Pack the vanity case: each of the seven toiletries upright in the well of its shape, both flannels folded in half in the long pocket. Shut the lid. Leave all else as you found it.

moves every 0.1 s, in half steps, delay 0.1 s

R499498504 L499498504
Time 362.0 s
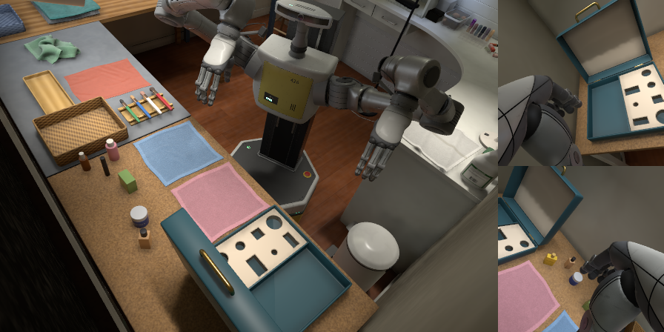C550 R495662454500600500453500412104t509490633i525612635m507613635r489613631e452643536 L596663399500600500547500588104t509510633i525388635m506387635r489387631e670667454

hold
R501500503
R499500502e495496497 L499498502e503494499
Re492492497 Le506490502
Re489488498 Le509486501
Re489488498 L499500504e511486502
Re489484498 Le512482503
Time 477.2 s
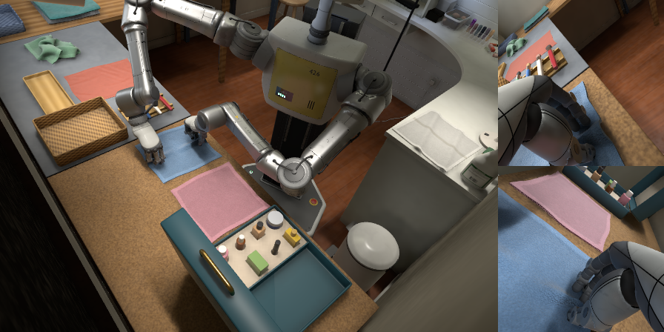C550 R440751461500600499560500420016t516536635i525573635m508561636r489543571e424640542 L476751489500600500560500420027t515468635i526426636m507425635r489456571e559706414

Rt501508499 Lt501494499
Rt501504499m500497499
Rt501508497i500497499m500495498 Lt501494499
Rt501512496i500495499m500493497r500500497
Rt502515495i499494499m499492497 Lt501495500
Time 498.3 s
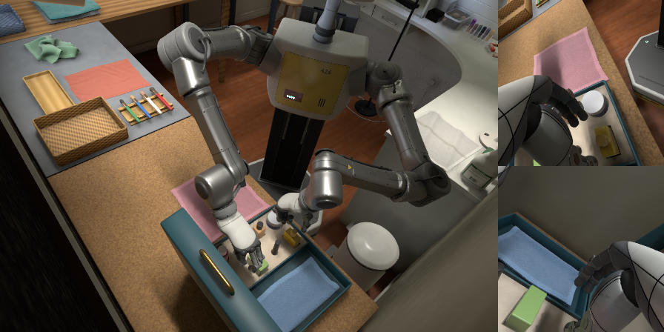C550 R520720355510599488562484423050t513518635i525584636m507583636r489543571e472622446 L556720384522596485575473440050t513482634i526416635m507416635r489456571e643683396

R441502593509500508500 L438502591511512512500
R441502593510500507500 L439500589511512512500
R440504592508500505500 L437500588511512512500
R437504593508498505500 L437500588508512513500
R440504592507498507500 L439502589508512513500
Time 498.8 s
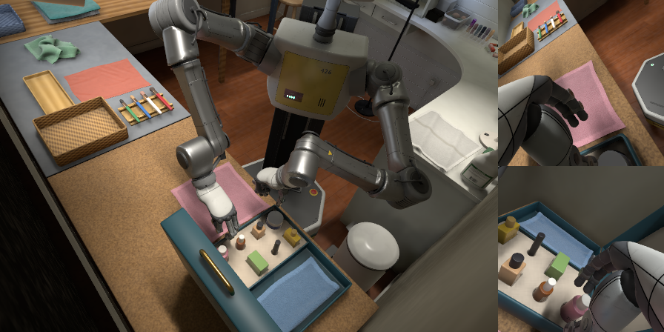C550 R504720378505600493562492422050t513518635i525584636m507583636r489543571e466609459 L539721407511599492570486430050t513482634i526416635m507416635r489456571e633689397

R438504591507500507500 L439502589510510511500
R441506590507500504500 L440504588509510508500
R440512588507500504500e441510564 L442510584506508509500
R449524574e463512538 L451522571504506508500
R468530553503498502500e485512509 L466528552504504505500
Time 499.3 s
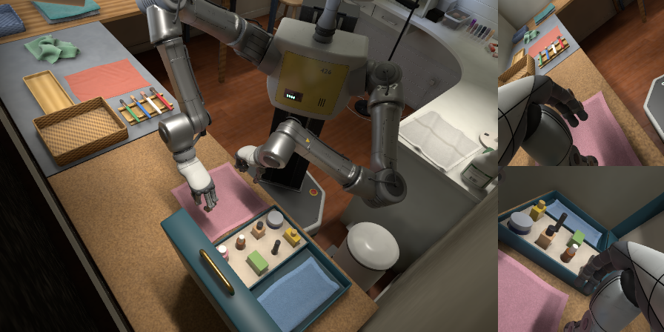C550 R487722401501600498562498421050t513518635i525584636m507583636r489543571e454605476 L523722429502600498564497423050t513482634i526416635m507416635r489456571e618695400

R490522527503498502500e494512494 L487522527503502502500
hold
L503500502
hold
hold
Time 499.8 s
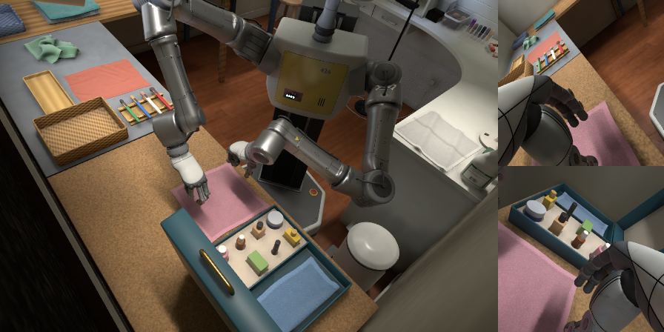C550 R482726408500600500562500422050t513518635i525584636m507583636r489543571e452606478 L518726436500600500562500422050t513482634i526416635m507416635r489456571e614699402

hold
R503500499
R504500498 L504500501
R504500498
L504498501
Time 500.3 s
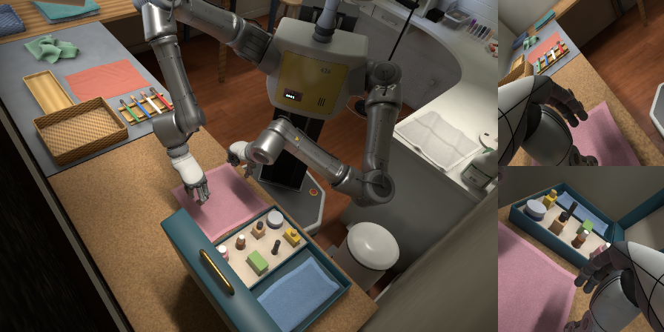C550 R482727408500600500562500422050t513518635i525584636m507583636r489543571e453607477 L518727436500600500562500422050t513482634i526416635m507416635r489456571e614699402

hold
hold
hold
R506500502501498498500
R514504504503496495500
R523510508504494493500
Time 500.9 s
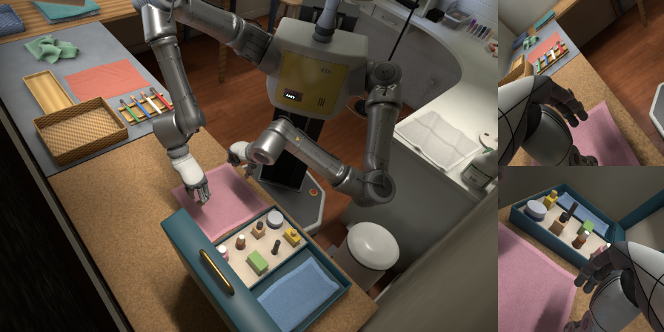C550 R483727408501600501563500422050t513518635i525584636m507583636r489543571e452607477 L518727436500600500562500422050t513482634i526416635m507416635r489456571e614699402

R533516512507492490500e466544504
R536516514509490489500e454560513
R532514514509490489500e445570522
R522508510504492493500e445574529
R512502508502496497500e444576538
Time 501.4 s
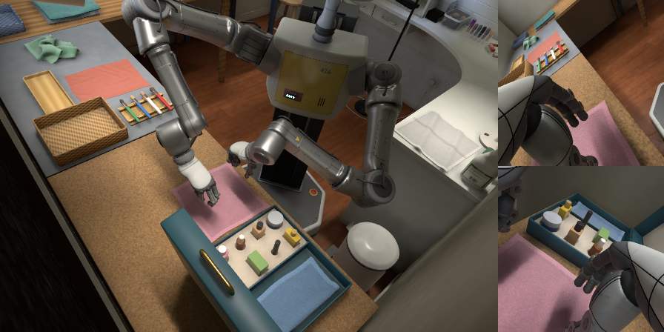C550 R490731410508599508569500428050t513518635i525584636m507583636r489543571e444617479 L518727436500600500562500422050t513482634i526416635m507416635r489456571e614699402

R501496503499500502500e447572544
R489490498497506505500e453566546
R480486494493510507500e460560546
R472484491489512510500e469548544
R474482492489512510500e476534540
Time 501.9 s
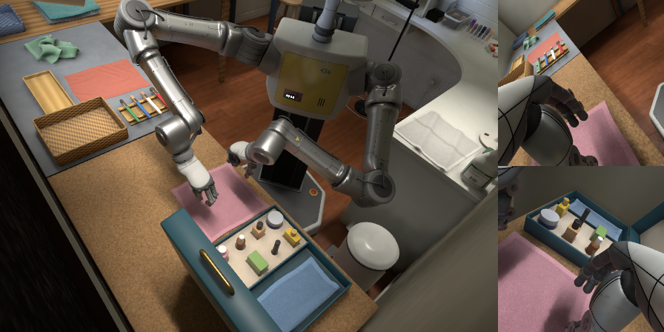C550 R487729410505600506566501425050t513518635i525584636m507583636r489543571e432633490 L518727436500600500562500422050t513482634i526416635m507416635r489456571e614699402

R477484495490512508500e485526526
R486488496494508506500e490518515
R494494498e496506507
hold
hold
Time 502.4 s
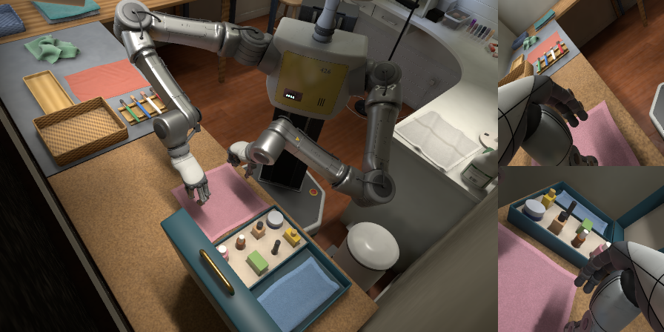C550 R483727408500600500561500421050t513518635i525584636m507583636r489543571e428639497 L518727436500600500562500422050t513482634i526416635m507416635r489456571e614699402

hold
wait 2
R504498501
R506496502
hold
hold
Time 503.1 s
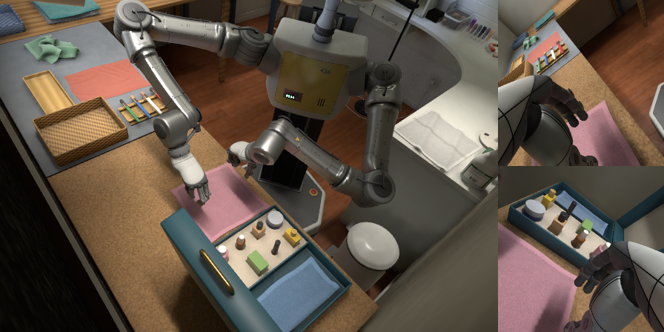C550 R483727408500600500561500421050t513518635i525584636m507583636r489543571e428639497 L518727436500600500562500422050t513482634i526416635m507416635r489456571e614699402

hold
R503516502 L503516502
R503536502 L504538501499502502500
R502558501 L506558502
R502566501 L504566501
R502566501 L506566502500502500500
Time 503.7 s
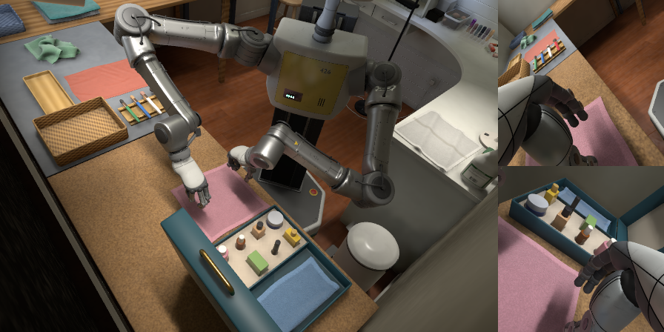C550 R483733408500600501561500421050t513518635i525584636m507583636r489543571e428643495 L519733436500600500562500421050t513482634i526416635m507416635r489456571e616703404

R503558502 L504558501
R503546502 L503546502
R502536501 L503536502
R502530501497500501500 L503530502
R502528501 L503526502
